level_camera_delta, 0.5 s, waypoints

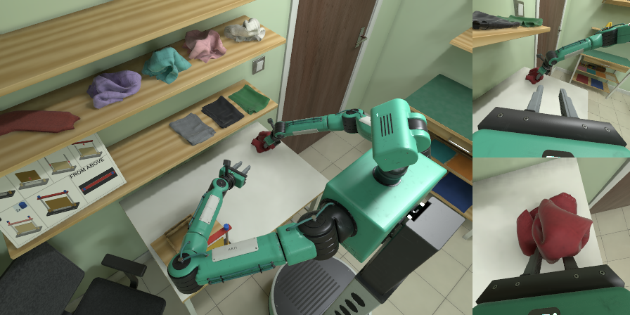R 180 1367 1217, -24 92 32, 81 0 58, 37. L 25 1081 833, 51 31 80, 84 1 -54, 33. Base. Camera 1405, -1 77 63, 100 1 0

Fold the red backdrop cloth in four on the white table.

R500500500500500501473 L500500500 B500500500
